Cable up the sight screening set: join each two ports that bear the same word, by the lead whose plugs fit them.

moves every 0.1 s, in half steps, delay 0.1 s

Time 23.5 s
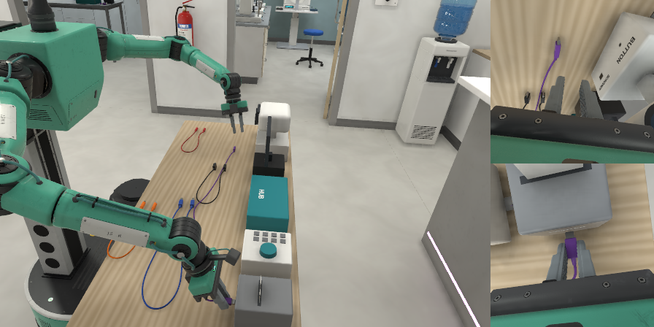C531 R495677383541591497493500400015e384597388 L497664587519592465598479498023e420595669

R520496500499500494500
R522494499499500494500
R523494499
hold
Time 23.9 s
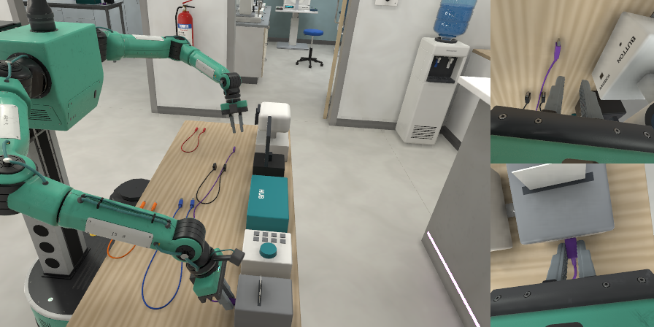C531 R497677383542591497493500400015e386598389 L496663587519592465598479497023e420595669

R521494498499502492500
hold
hold
R511496500498502496500e508494503
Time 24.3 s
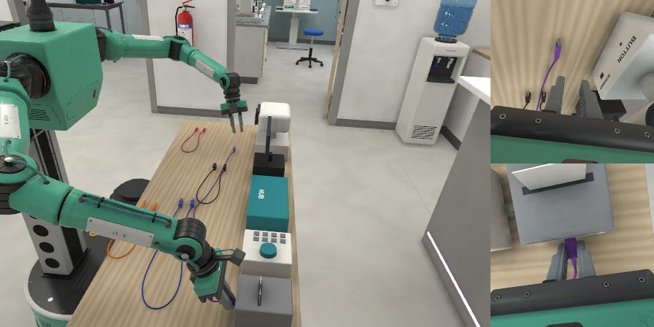C531 R497677383541591497493500400015e386598389 L496663587519592465598479497023e420595668

R503496501499500498500
R498496501499500498500
R496496502
R497496503500500500500
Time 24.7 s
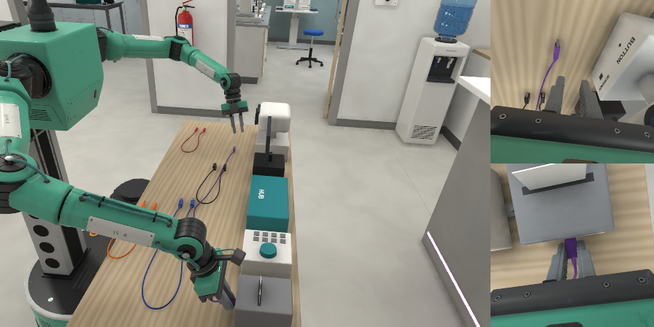C531 R497677383541591497493500400015e386597388 L497664587518592465598479498023e420595669

hold
hold
hold
hold
R497496503500500500514
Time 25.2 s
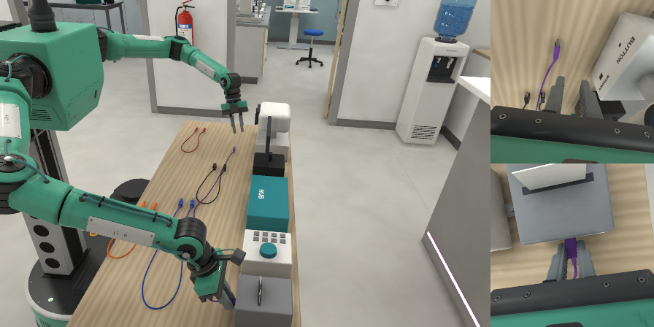C531 R497677383541591497493500400015e386597388 L497664587519592465598479498023e420594669

hold
R496496502
hold
R496494500 L497502503501500502500
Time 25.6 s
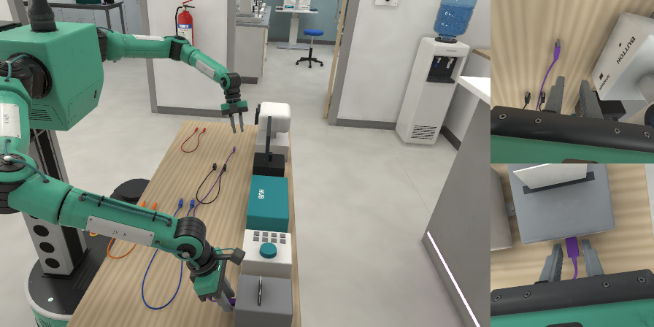C531 R497677383541591497493500400029e385597388 L497663587519592465598479498023e420594669

R487472501 L491518508500504511500
R477450508502500499500 L482536514501508522500
R469446533508500499500 L479546518501510528500
R464456563514500498500 L481544517502510525500
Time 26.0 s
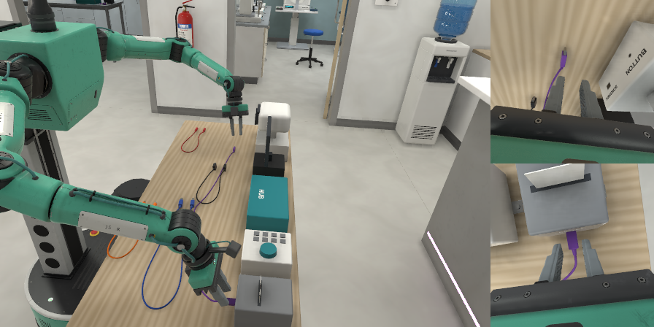C531 R493669385541591499492502400029e380593385 L494670589504594465599493493023e421597666

R465470594519500498500 L489526509502506514500
R462480619523500499500e478490490 L495508504501502506500
R463486630526500500500
R462486634526500500500
